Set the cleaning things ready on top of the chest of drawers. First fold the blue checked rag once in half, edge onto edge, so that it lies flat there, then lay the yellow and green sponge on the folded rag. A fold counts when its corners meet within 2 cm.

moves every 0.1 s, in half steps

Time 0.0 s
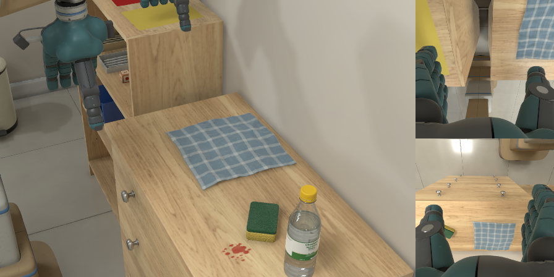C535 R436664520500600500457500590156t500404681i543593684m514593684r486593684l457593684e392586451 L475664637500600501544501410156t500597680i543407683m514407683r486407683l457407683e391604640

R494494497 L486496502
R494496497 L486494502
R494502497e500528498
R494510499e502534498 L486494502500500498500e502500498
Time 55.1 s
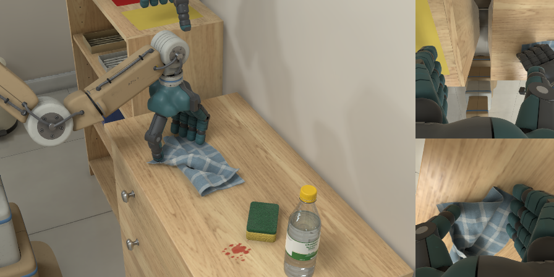C535 R478730573500600499559501580093t500440681i543559684m514559684r486559684l457559684e409687533 L475664637501600501544500410156t500597680i543407683m514407683r486407683l457407683e392617640

R491502493t500478499i500518500m500527498r500518500l500522499
R491502495t500478498m500515499l500514499
R491502495t500481498m500508500
R491502495t500486498i500501500m500503500r500501500
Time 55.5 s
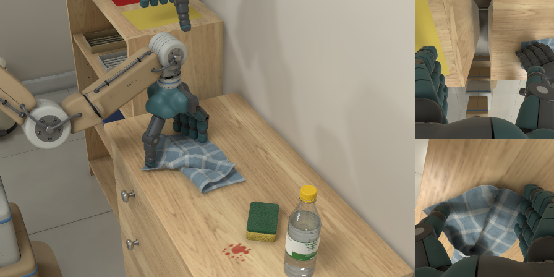C535 R477730571500600500559500580135t500416680i543577684m514578684r486577684l457577684e408688532 L475664637501600501544500410156t500597680i543407683m514407683r486407683l457407683e392617640

R493500495
R491502495t500503501i500499500m500499500r500499500l500499500
R491502493t500513503i500496501m500497501r500496501l500496501
R491502493t500521504i500493501m500493501r500493501l500493501
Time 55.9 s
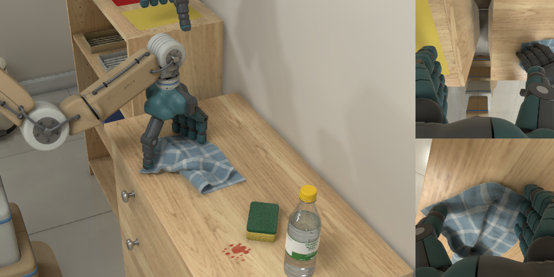C535 R476730570500600500559500580134t500417680i543577684m514577684r486577684l457577684e407689530 L475664637501600501544500410156t500597680i543407683m514407683r486407683l457407683e392617640

R491504495t500524504i500492502m500492502r500492502l500492502
R491504495t500518502i500494501m500494501r500494501l500494501
R491504495t500510501
Rt500503500
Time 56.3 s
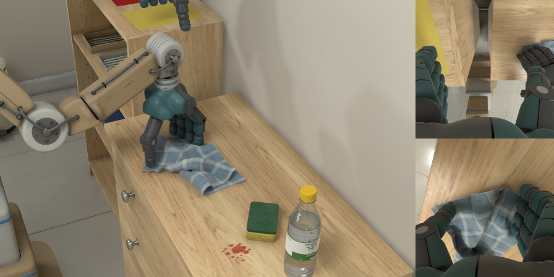C535 R475730569499600499559501580114t500431682i543571685m514571685r486571685l457571685e407689530 L474664637501600501544500410156t500597680i543407683m514407683r486407683l457407683e392617640

R494504497t500500499i500499499m500499499r500499499l500499499
R494504497t500498499i500500499m500500499r500500499l500500499
Rt500497499
Ri500499500m500499500r500499500l500499500 L488496499
Ri500499500m500499500r500499500l500499500
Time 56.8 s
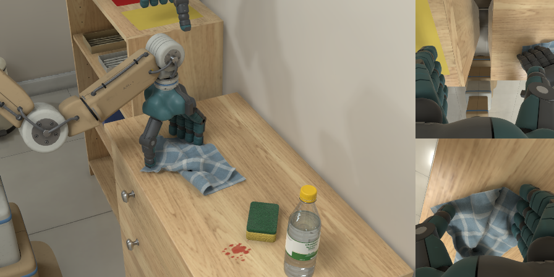C535 R475730569499600499559501580116t500429681i543571684m514571684r486571684l457571684e406689529 L475664637501600501544500410156t500597680i543407683m514407683r486407683l457407683e392617640

Rt500498499
R494490499504502498500t500497500i500501500m500501500r500501500l500501500 L488498501
R494470497508502495500t500493500i500505500m500505500r500505500l500505500
R497446494513506490500t500489500i500510500m500510500r500510500l500510500
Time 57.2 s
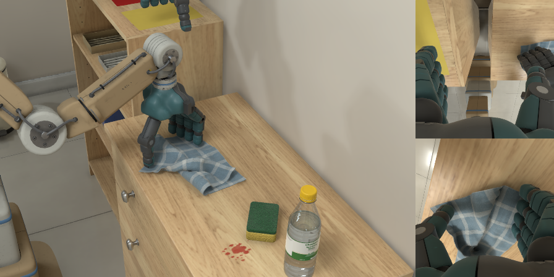C535 R474729568500600501560499580118t500427681i543571684m514571684r486571684l457571684e406689527 L475664637501600501544500410156t500597680i543407683m514407683r486407683l457407683e392616640

R501428490517512488500t500488500i500511500m500511500r500511500l500511500
R508434483513526492500
R519454476506546499500
R525474469500558504500
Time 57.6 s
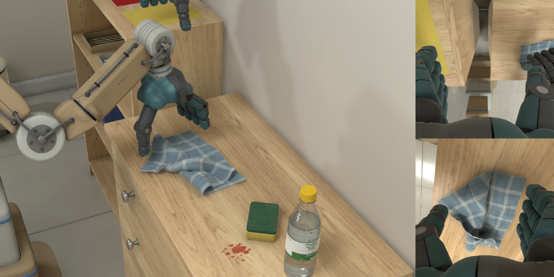C535 R477715565509599509575487565142t500415681i543582684m514582684r486582684l457582684e409686517 L475663636501600501544500410156t500597680i543407683m514407683r486407683l457407683e392616640

R524486463499562506500
R518492460499562506500
R512494460499560506500
R508496463501560508500
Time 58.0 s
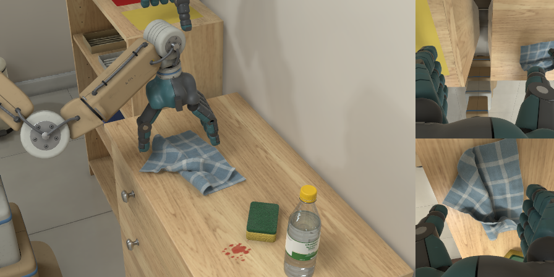C535 R482714556507600504597492524143t500414681i543583684m514583684r486583684l457583684e413682512 L475664637501600501544500410156t500597680i543407683m514407683r486407683l457407683e392616640

R504498465501560508500
R504502463499560508500
R502508466499560508500
R500516466499554508500
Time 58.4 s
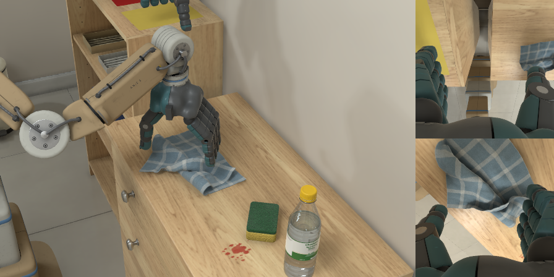C535 R483715548502600502597498477143t500414681i543583684m514583684r486583684l457583684e414679508 L475664637501600501544500410156t500597680i543407683m514407683r486407683l457407683e392616640

R498524462499546506500
R496526466498536502500
R495522476500526502500
R494512487500516500500
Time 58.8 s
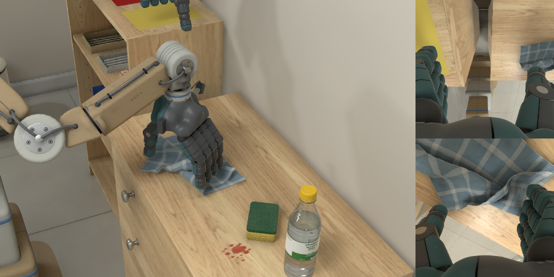C535 R483721541499600502587502450143t500414681i543583684m514583684r486583684l457583684e412679504 L475664636501600501544500410156t500597680i543407683m514407683r486407683l457407683e392616640

hold
R496496500498502500500
hold
hold
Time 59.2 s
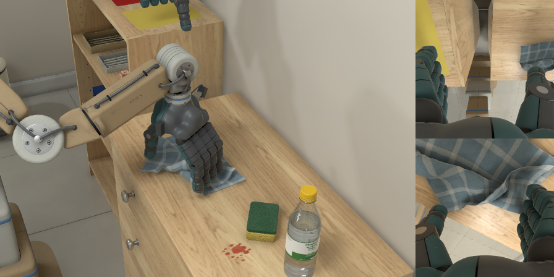C535 R483722540499600501585502447143t500414681i543583684m514583684r486583684l457583684e412679504 L475664637501600501544500410156t500597680i543407683m514407683r486407683l457407683e392616640

R500508502500498498500
R500520502
R498524502498498498500
R500522502
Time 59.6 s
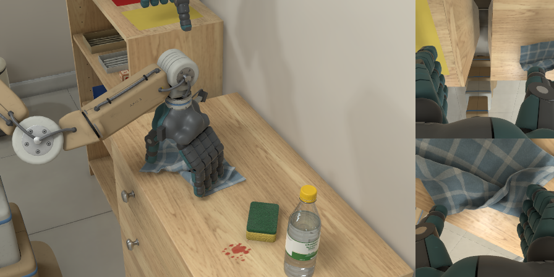C535 R484726540499600500586501448143t500414681i543583684m514583684r486583684l457583684e411680505 L475664637501600501544500410156t500597680i543407683m514407683r486407683l457407683e392616640

R498520502
R498514500
R496506500
R496498500
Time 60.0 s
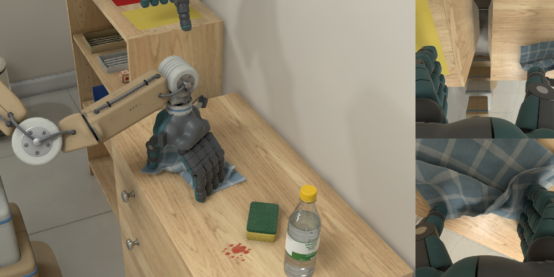C535 R484730540500600500586500449143t500414681i543583684m514583684r486583684l457583684e410682506 L475664637501600501544500410156t500597680i543407683m514407683r486407683l457407683e392616640

Rm500499500r500499500
Rt500502500i500499500l500499500
R496498498t500506502i500498501m500498501r500498501l500498501
R489500493t500510502i500496501m500496501r500496501l500496501
R482500486
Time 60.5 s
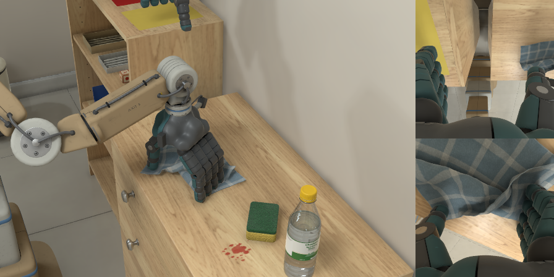C535 R484730540500600500586500449139t500417682i543582684m514582684r486582684l457582684e409682505 L475664637501600501544500410156t500597680i543407683m514407683r486407683l457407683e392616640

R477502478t500506501
R477502476
R477502474500502502500t500500499i500499500m500499500r500499500l500499500
R475502477t500498499
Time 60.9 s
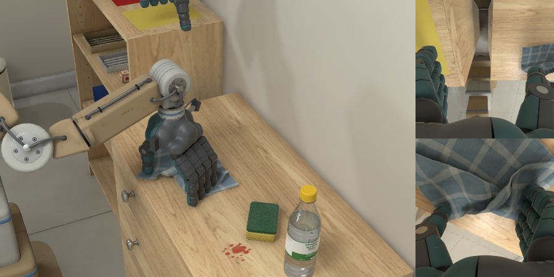C535 R480730536500600500586500448132t500422682i543580684m514580684r486580684l457580684e406682499 L475664637501600501544500410156t500597680i543407683m514407683r486407683l457407683e392616640

R475502477t500497499
R480502480i500500499m500500499r500500499l500500499
R487502487t500497499
hold
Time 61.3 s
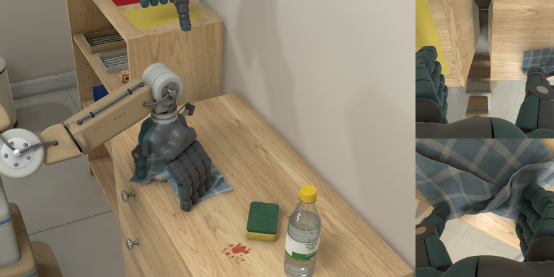C535 R477730532500600500585500448135t500419681i543580684m514580684r486580684l457580684e404682495 L475664636501600501544500410156t500597680i543407683m514407683r486407683l457407683e392616640

hold
Ri500499500m500499500r500499500l500499500
R494500499
R492500497
R490500497
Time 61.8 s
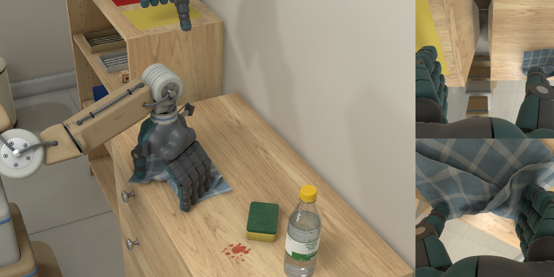C535 R476730532500600500585500448136t500418681i543579683m514579683r486579683l457579683e403682494 L475664637501600501544500410156t500597680i543407683m514407683r486407683l457407683e392616640

R490496497
R492490499
R494478501500498498500
R494462503499492494500t500497499i500503500m500503500r500503500l500503500
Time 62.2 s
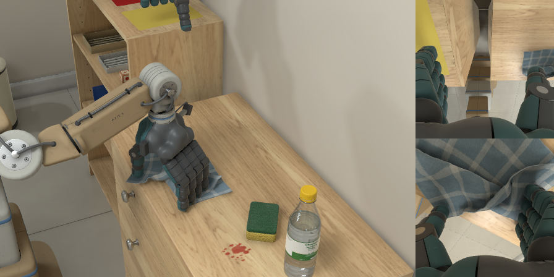C535 R475728531501600500586499449136t500418681i543579683m514579683r486579683l457579683e403682493 L475664636501600501544500410156t500597680i543407683m514407683r486407683l457407683e392616640

R492454503497490494500
R494468501498492496500t500497500
R496486500
hold
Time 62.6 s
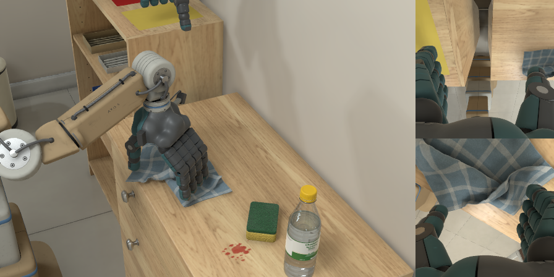C535 R475722531504600499588496454142t500415680i543582683m514582683r486582683l457582683e403680491 L475664637501600501544500410156t500597680i543407683m514407683r486407683l457407683e392616640

R498496500500500500500 L488498501
R496488500500498498500
R494478503498496496500
R494470503497494494500
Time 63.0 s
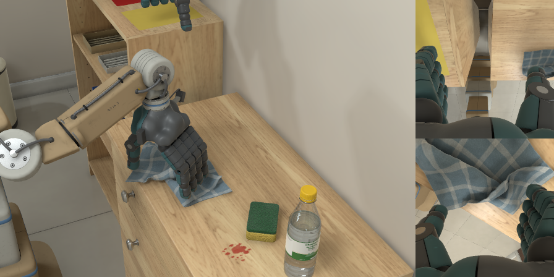C535 R474721531505600498589494455142t500414680i543582683m514582683r486582683l457582683e404680491 L475664637501600501544500410156t500597680i543407683m514407683r486407683l457407683e392616640

R496466502497492494500
R496476500498494496500
hold
hold
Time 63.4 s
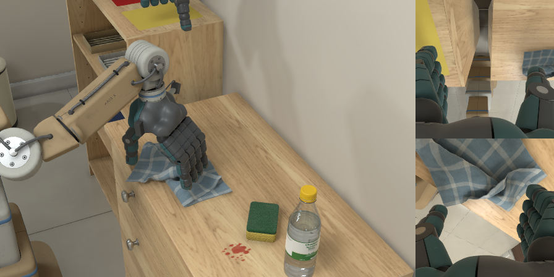C535 R474716532508600497591491459142t500414681i543582683m514582683r486582683l457582683e404679490 L475664637501600501544500410156t500597680i543407683m514407683r486407683l457407683e392616640

hold
R487492510497490494500t500501500i500498500m500498500r500498500l500498500
R478488517495480489500t500506500i500493500m500493500r500493500l500493500
R476488517494476487500t500512500i500487500m500487500r500487500l500487500
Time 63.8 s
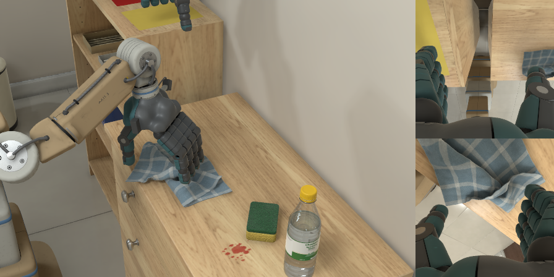C535 R472715534514599495594485468135t500417681i543578683m514578683r486578683l457578683e402681490 L475664637501600501544500410156t500597680i543407683m514407683r486407683l457407683e392616640

R477490515494476485500t500511500i500488500m500488500r500488500l500488500
R477490515496474482500t500511499i500488500m500488500r500488500l500488500
R477490515496474482500t500511499i500487500m500487500r500487500l500487500
R475492513498472482500t500511499i500487500m500487500r500487500l500487500
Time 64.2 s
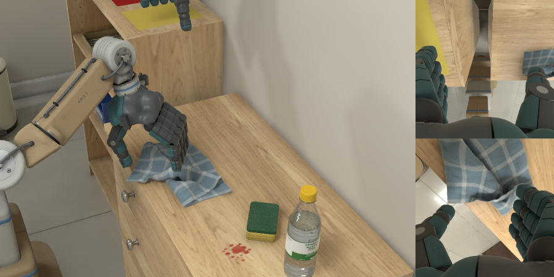C535 R468714537528596496595472488106t500430680i543562683m514562683r486562683l457562683e395685489 L475664637501600501544500410156t500597680i543407683m514407683r486407683l457407683e392615640

R475494513498470480500t500512500i500488500m500488500r500488500l500488500
R473494509500470480500t500513500i500488500m500488500r500488500l500488500
R471494509502470480500t500513500i500488500m500488500r500488500l500488500
R468498506502470480500t500512500i500488500m500488500r500488500l500488500
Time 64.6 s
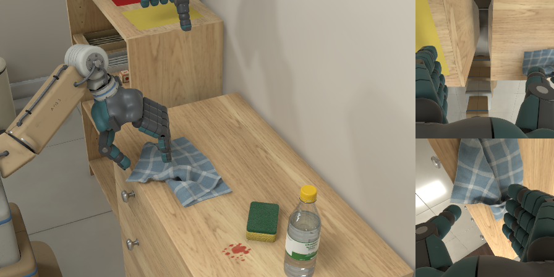C535 R463713539543590505590457510079t500443680i543548683m514548683r486548683l457548683e384687483 L475664637501600501544500410156t500597680i543407683m514407683r486407683l457407683e392615640

R466500504504470479500t500512500i500489500m500489500r500489500l500489500
R468502502506470479500t500512500i500495500m500495500r500495500l500495500
R470504499506470481500t500506500i500499500m500499500r500499500l500499500
R470508497508470483500t500506500i500497500m500497500r500497500l500497500
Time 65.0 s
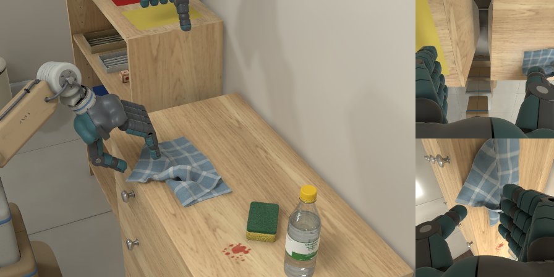C535 R456715540553583519578444528063t500453680i543541683m514541683r486541683l457541683e370683470 L475664637501600501544500410156t500597680i543407683m514407683r486407683l457407683e392615640

R470512497508472483500t500502500i500498500m500498500r500498500l500498500
R473516497508474483500t500505500i500498500m500498500r500498500l500498500
R478520498508474485500t500509498i500496499m500496499r500496499l500496499
R479528496509476487500t500502500i500499500m500499500r500499500l500499500
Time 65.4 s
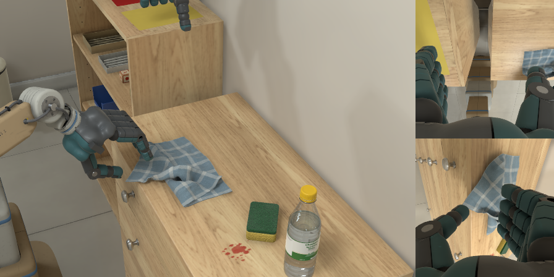C535 R451719540557575535563434540054t500458680i543538683m514538683r486538683l457538683e357673458 L475664637501600501544500410156t500597680i543407683m514407683r486407683l457407683e392615640

R481536494509480489500t500504500i500498500m500498500r500498500l500498500
R487538493505488493500t500500501i500501500m500501500r500501500l500501500
R491540495i500501500m500501500r500501500l500501500
R498536500
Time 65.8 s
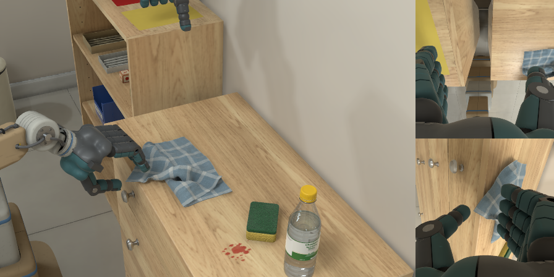C535 R449729538557571541558430542054t500459680i543538683m514538683r486538683l457538683e348674458 L475664637501600501544500410156t500597680i543407683m514407683r486407683l457407683e392615640

R502532504500502500500
R509522505
R511512507
R513504507
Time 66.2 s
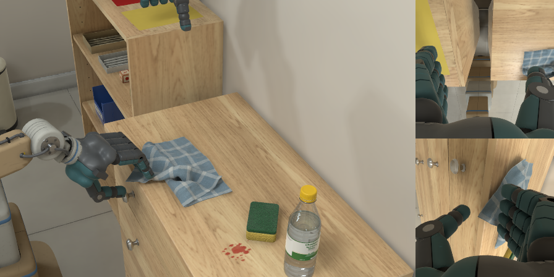C535 R452734539557571541558430541054t500458680i543539683m514539683r486539683l457539683e345681464 L475664637501600501544500410156t500597680i543407683m514407683r486407683l457407683e392615640

R515502508
R519500510
R519498512
R511496509
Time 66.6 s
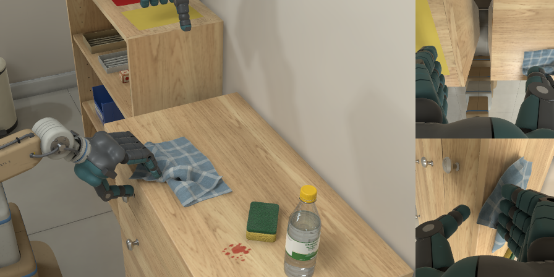C535 R456734542557571541558430541054t500458680i543539683m514539683r486539683l457539683e349684468 L475664637501600501544500410156t500597680i543407683m514407683r486407683l457407683e392615640

hold
hold
hold
R496492496t500505500i500496500m500496500r500496500l500496500
